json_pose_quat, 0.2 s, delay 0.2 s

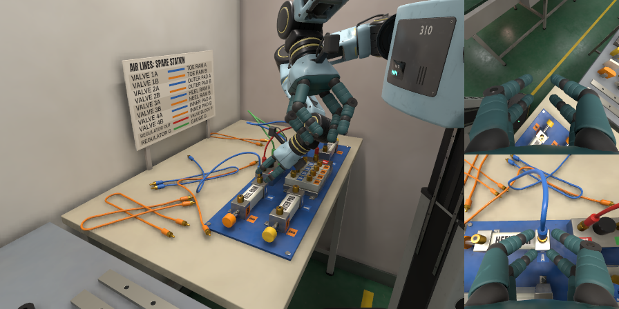R 416 -122 93, 58 -32 -75, -50 -87 -1, 24, tips 18 -18 131, 19 22 131, -19 15 130, -19 -14 130. L 356 202 337, -12 63 -77, 98 19 0, 26, tips 19 21 131, 19 -21 131, -19 -21 131, -19 21 131. Base. Camera 501 652 495, 2 -92 -40, -100 -1 -2
{"right": {"position": [0.416, -0.122, 0.093], "rotation": [0.087, 0.904, -0.243, 0.342], "gripper": 0.024, "thumb": [0.018, -0.018, 0.131], "index": [0.019, 0.022, 0.131], "middle": [-0.019, 0.015, 0.130], "ring": [-0.019, -0.014, 0.130]}, "left": {"position": [0.356, 0.202, 0.337], "rotation": [0.263, -0.598, -0.725, -0.217], "gripper": 0.026, "thumb": [0.019, 0.021, 0.131], "index": [0.019, -0.021, 0.131], "middle": [-0.019, -0.021, 0.131], "ring": [-0.019, 0.021, 0.131]}, "base": [0.000, 0.000, 0.000]}

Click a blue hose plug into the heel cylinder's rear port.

{"right": {"position": [0.417, -0.123, 0.094], "rotation": [0.089, 0.907, -0.243, 0.332], "gripper": 0.021, "thumb": [0.018, -0.019, 0.131], "index": [0.019, 0.019, 0.131], "middle": [-0.019, 0.018, 0.131], "ring": [-0.019, -0.018, 0.131]}, "left": {"index": [0.019, -0.022, 0.131], "ring": [-0.019, 0.021, 0.132]}}
